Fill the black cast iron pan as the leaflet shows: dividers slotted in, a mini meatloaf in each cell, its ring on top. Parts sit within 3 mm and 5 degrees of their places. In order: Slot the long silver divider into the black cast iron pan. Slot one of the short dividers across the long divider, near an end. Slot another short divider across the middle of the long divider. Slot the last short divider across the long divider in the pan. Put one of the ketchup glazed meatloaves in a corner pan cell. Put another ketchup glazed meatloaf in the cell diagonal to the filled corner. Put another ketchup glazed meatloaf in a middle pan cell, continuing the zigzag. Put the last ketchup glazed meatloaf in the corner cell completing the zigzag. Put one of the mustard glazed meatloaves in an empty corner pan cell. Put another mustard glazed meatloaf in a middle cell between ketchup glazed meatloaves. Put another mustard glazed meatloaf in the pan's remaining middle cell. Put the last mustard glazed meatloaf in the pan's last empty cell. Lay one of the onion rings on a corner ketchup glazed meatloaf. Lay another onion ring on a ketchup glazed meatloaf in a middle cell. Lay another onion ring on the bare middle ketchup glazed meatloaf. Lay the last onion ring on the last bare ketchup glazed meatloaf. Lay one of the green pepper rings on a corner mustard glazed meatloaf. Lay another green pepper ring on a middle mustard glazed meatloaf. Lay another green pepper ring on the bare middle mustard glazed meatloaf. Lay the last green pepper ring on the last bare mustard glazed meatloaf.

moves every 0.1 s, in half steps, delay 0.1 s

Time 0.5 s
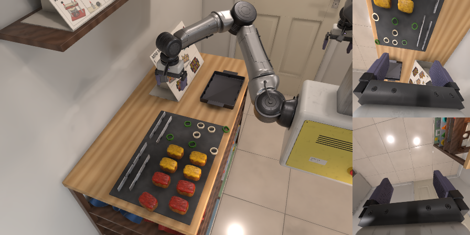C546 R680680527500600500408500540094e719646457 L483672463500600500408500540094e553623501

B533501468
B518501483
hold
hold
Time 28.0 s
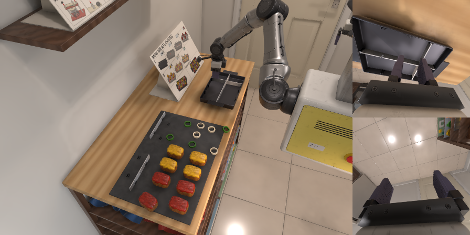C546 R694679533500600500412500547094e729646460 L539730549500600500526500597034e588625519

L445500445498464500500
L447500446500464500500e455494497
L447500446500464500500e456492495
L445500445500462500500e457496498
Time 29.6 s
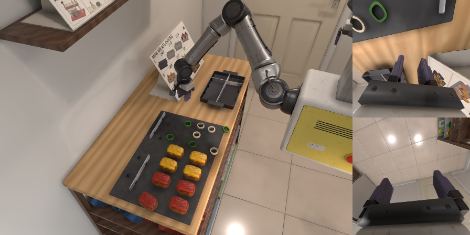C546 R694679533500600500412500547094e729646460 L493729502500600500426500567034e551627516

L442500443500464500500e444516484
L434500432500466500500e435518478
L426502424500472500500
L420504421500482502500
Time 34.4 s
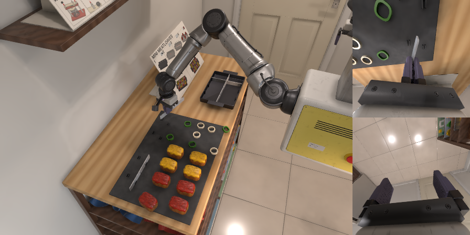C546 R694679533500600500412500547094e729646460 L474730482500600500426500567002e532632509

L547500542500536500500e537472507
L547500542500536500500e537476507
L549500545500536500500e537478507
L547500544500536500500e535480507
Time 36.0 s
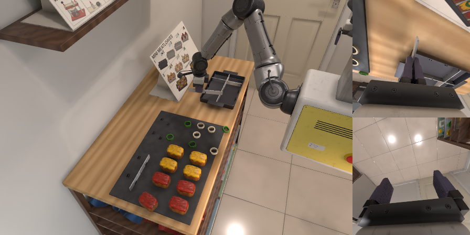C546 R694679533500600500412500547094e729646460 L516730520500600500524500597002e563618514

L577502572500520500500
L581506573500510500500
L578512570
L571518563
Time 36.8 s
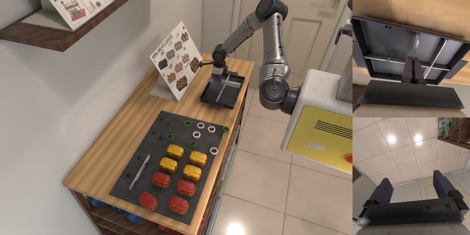C546 R695679533500600500412500547094e729646460 L542736544500600499539501592002e588627520

hold
hold
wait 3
L500500500
hold
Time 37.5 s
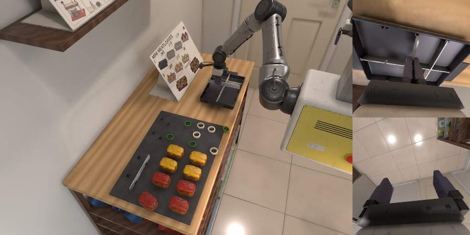C546 R694679533500600500412500547094e729646460 L543738544500600500539500592002e588628521

hold
L500504500500502500500
L500508502
L501510502502504500500
L501510502
L500510500500500500500
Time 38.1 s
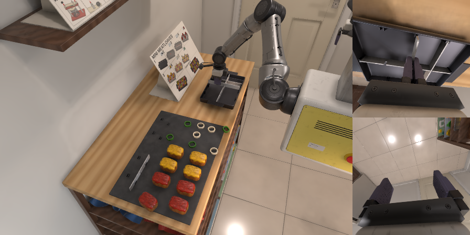C546 R694679533500600500412500547094e729646460 L543740544500600500540500592002e587629521

L500512500
L500512500
L500512500
L500512500
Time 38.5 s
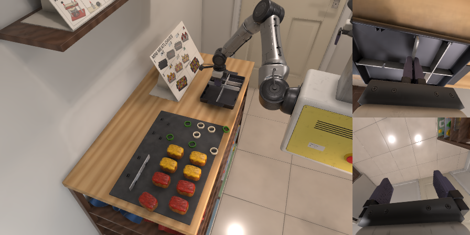C546 R694679533500600500412500547094e729646460 L543742544500600500540500592002e587631522

L500512500
L500510500
L500510500
L500512500
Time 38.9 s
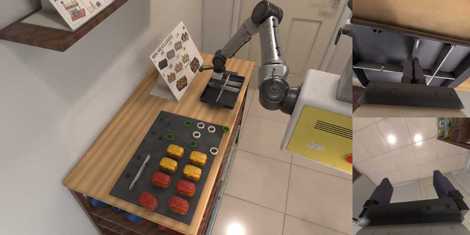C546 R694679533500600500412500547094e729646460 L543745544500600500540500592002e586632523

L500512500
L500510500
L500510500
L500500500
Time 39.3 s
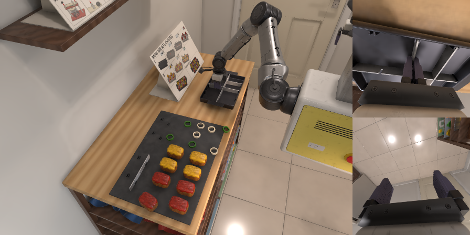C546 R694679533500600500412500547094e729646460 L543747544500600500540500592002e585634524

hold
hold
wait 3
L500500500500500500514
hold
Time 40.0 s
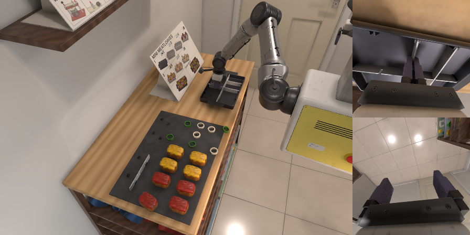C546 R694679533500600500412500547094e729646460 L543747544500600500540500592002e585634524

hold
hold
hold
hold
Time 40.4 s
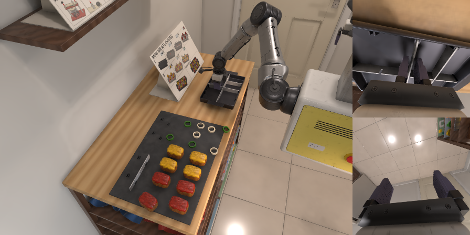C546 R694679533500600500412500547094e729646460 L543747544500600500540500592016e585634524

L500480500
L499458498500500500518
L494442490
L487436478500498500500
L473442460500494500500
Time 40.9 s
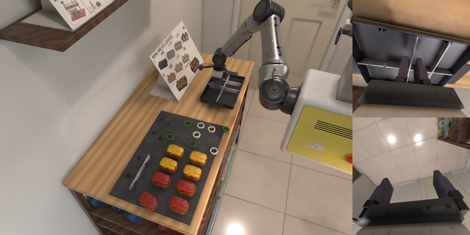C546 R694679533500600500412500547094e729646460 L542739544500600500540500592018e587628521

L460456445500490500500
L448474428500484500500
L442484416500478500500
L439494411498472500500
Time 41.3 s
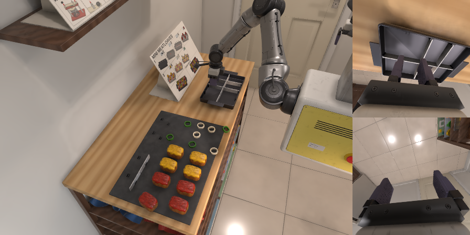C546 R694679533500600500412500547094e729646460 L534730532500600501533500594034e582619516

L441498412498468500500
L441500414500466500500
L440500415500464500500e423488479
L440500415500464500500e425492478
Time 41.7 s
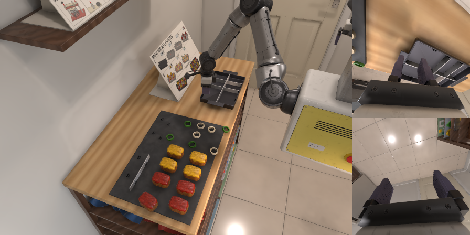C546 R694679533500600500412500547094e729646460 L522729514500600500511500599034e567615512

L442500416500464500500e429498479
L444502416498464500500e433504480
L442500416498464500500e435508480
L442500416500466502500
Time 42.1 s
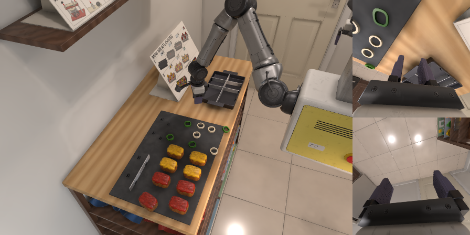C546 R694679533500600500412500547094e729646460 L509729496500600500484500599034e551614508

L440500415500466502500
L442500416500466500500
L442500416500464500500
L442500416500464500500
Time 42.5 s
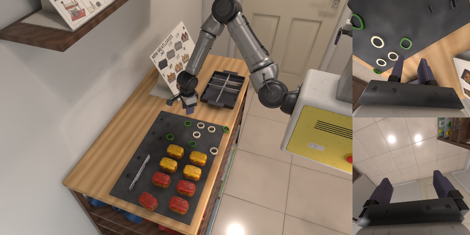C546 R694679533500600500412500547094e729646460 L497729478500600500460500591034e538617503

L442500416498464500500
L442500416498464500500
L443500414500464502500
L443502414500466502500
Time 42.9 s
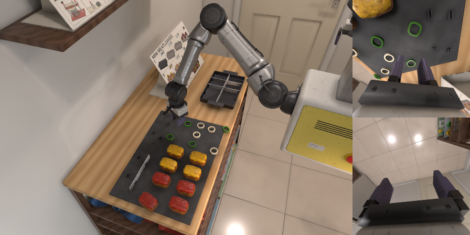C546 R694679533500600500412500547094e729646460 L484729460501600500437500577034e525624500

L442502416500466500500
L440500415500464500500
L441500414500466500500
L439500411500470500500
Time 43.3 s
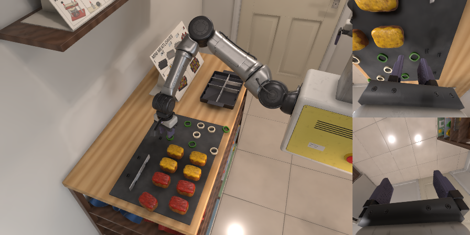C546 R694679533500600500412500547094e729646460 L472729442500600500419500558034e512635494

L437500411500472502500
L437500411500478502500
L439502411500486500500
L440504409500492500500
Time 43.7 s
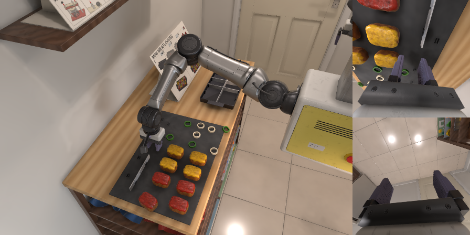C546 R694679533500600500412500547094e729646460 L458729423500600500409500541034e500651485

L439508411
L442516416500500502500
L449522424
L465528448
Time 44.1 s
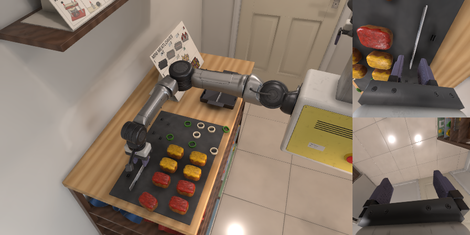C546 R694679533500600500412500547094e729646460 L445730404501600500407501537034e491673471

L482532473
L491526494
L496516499
hold
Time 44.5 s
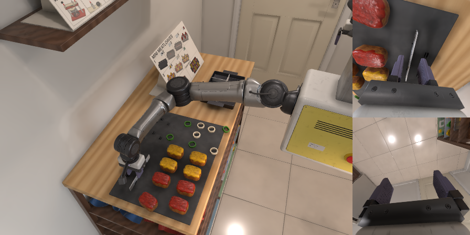C546 R694679533500600500412500547094e729646460 L441736397500600500407500537034e489683462

hold
hold
L500512500500500500481
L500526500
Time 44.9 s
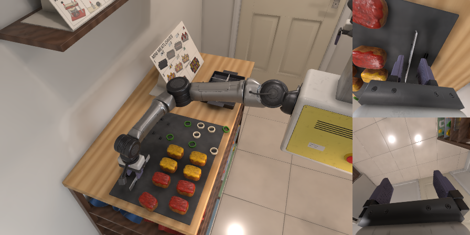C546 R694679533500600500412500547094e729646460 L440737397500600500407500538034e489683462

L500534498
L500532498
L500528500
L500522502
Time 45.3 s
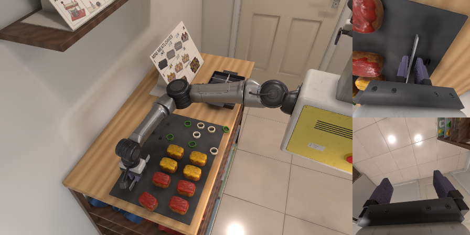C546 R694679533500600500412500547094e729646460 L440744397500600500407500537015e489685461

L500512500
hold
hold
L500498500500500500485
hold
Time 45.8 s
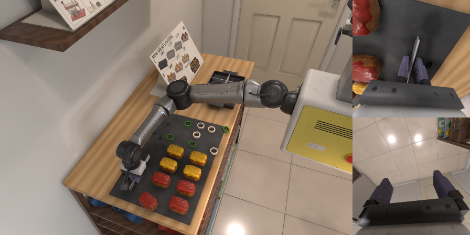C546 R694679533500600500412500547094e729646460 L440746397500600500407500538015e489686460

hold
hold
hold
hold
hold
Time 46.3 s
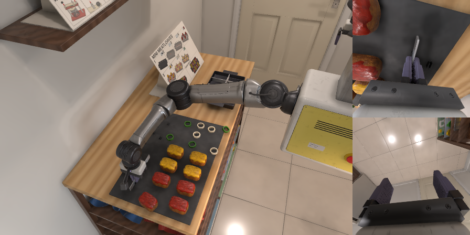C546 R694679533500600500412500547094e729646460 L440746397500600500407500538003e489686460

hold
L500484500
L500466502
L506450510
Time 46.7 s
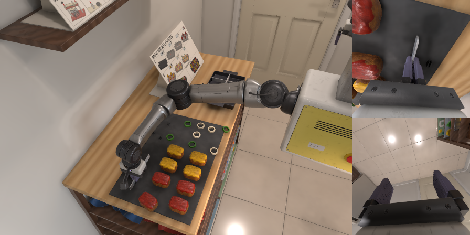C546 R694679533500600500412500547094e729646460 L440744397500600500407500537002e489686461

L515444522500502500500
L531448543500508500500
L544460562500512500500
L555474579500520498500
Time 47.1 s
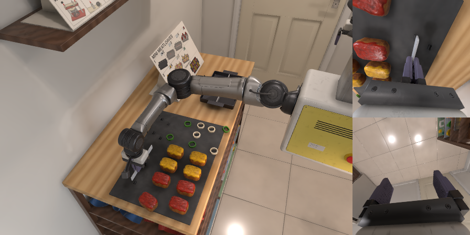C546 R694679533500600500412500547094e729646460 L445733403499600500409499541002e490677468

L561486587500528498500
L562496585499534498500e541384553
L559500580499536498500e543396543
L557500580500536498500
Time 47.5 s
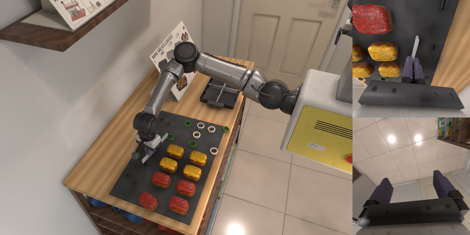C546 R694679533500600500412500547094e729646460 L457730420500600500419500559002e498654482

L555500577500538500500
L555500577500538500500
L555500577500536498500
L557500580500536498500
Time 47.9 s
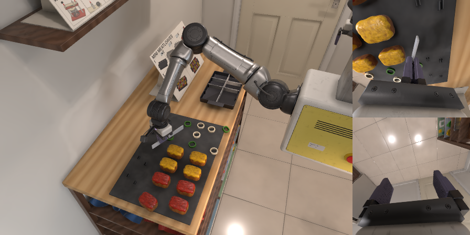C546 R694679533500600500412500547094e729646460 L469730437499600500438500579002e507637489

L555500577500536498500
L555498577500536500500
L555498577500536500500
L555500577500536498500
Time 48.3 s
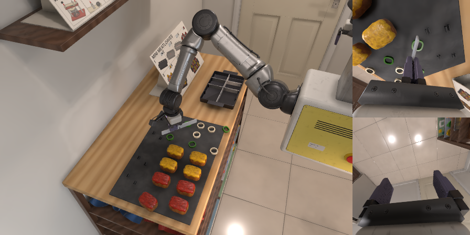C546 R694679533500600500412500547094e729646460 L481730453500600500461500592002e518626495

L555500577500536498500
L554500575500536500500
L555500577500536500500
L555500577500536498500
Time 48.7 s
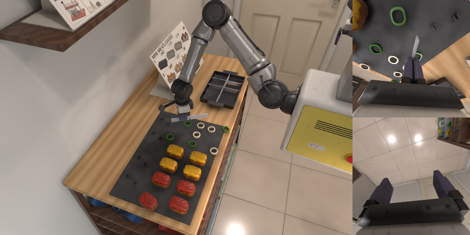C546 R694679533500600500412500547094e729646460 L493730470500600499487501599002e529618499

L555500577500536498500
L556500575502536500500
L555498577502536500500
L558498582500536498500
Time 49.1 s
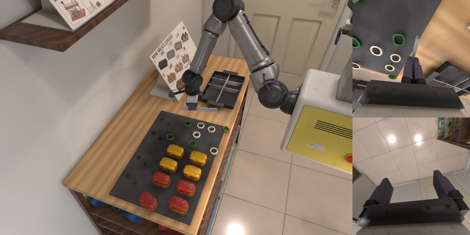C546 R694679533500600500412500547094e729646460 L505730486500600500514500599002e540613502

L561500587500534498500
L565500590500528500500
L565500590500522500500
L566502590
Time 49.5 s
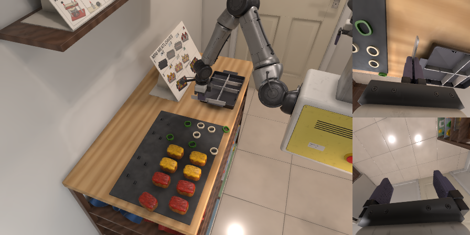C546 R694679533500600500412500547094e729646460 L518730505500600499537501593002e555612508

L565506590
L561512587
L555518577
L540526555
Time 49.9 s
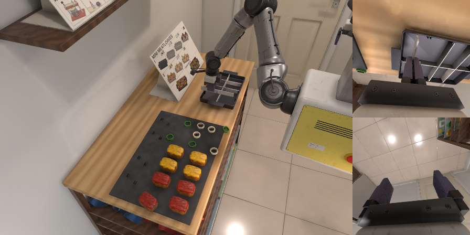C546 R694679533500600500412500547094e729646460 L532732523500600499539501592002e574617515

L522530530
L505524512
L500514502
L500506500
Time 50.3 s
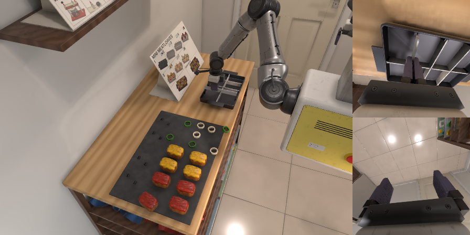C546 R694679533500600500412500547094e729646460 L536738529500600499539500592002e580623519

hold
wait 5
L500502500500502500500
L500506502
L500510502
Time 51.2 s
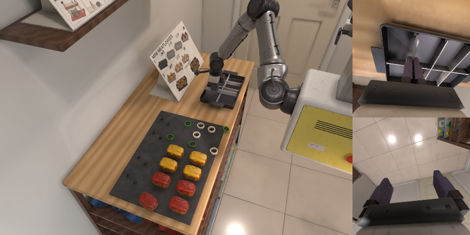C546 R694679533500600500412500547094e729646460 L536738529500600500540500592002e579623519

L500510500e484502500
L500512500e484502500
L500512500e489504502
L500512500e493506504
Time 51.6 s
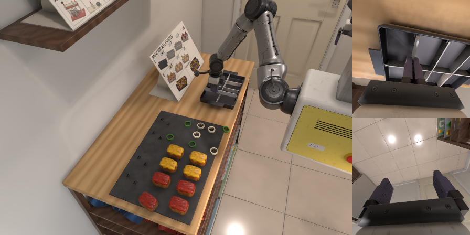C546 R694679533500600500412500547094e729646460 L536741529500600500540500592002e576624519

L500510500e493504502
L500510500e493508502
L500512500e493508502
L500512500e493508504
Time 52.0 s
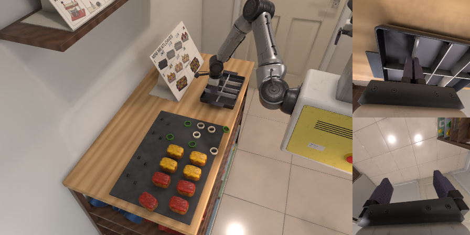C546 R694679533500600500412500547094e729646460 L536743529500600500540500592002e575625520

L500512500e493508504
L500510500e493510504
L500510500e493508502
L500512500e491506502
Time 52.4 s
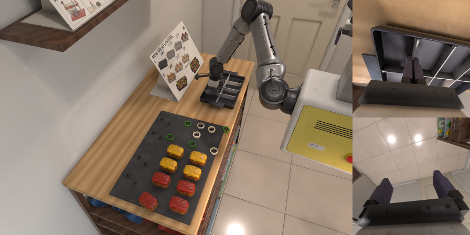C546 R694679533500600500412500547094e729646460 L536746529500600499540500592002e573627521

L500510500e493506502
R500500500 L500500500
hold
hold
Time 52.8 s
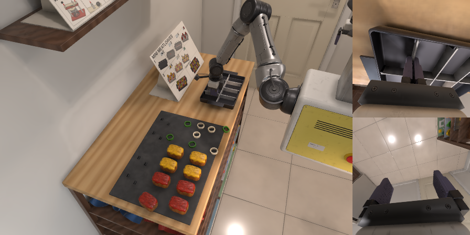C546 R694679533500600500412500547094e729646460 L536747529500600500540500592002e573628521

hold
hold
hold
L500500500500500500514
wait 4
